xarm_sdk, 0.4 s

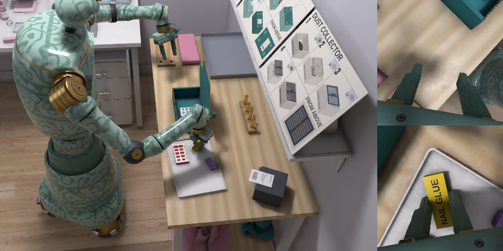R 570 -195 20, 9 10 -99, 75 -66 0, 25. L 488 261 153, 19 -33 -92, -86 -50 0, 50. Base. Camera 323 -1259 1348, 12 66 -74, 99 -13 4
right.set_servo_cartesian([570.5, -195.2, 20.3, 180.0, -8.0, 48.9])
right.set_gripper_position(195)
left.set_servo_cartesian([488.2, 261.2, 153.1, 179.9, -22.3, -59.8])
left.set_gripper_position(386)
base.move(0.0, 0.0, 0.0)

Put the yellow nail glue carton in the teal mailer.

right.set_servo_cartesian([570.1, -194.9, 28.1, 180.0, -7.9, 48.9])
right.set_gripper_position(180)
left.set_servo_cartesian([488.4, 261.1, 153.0, 179.9, -22.3, -59.8])
base.move(-0.1, 0.0, 0.0)
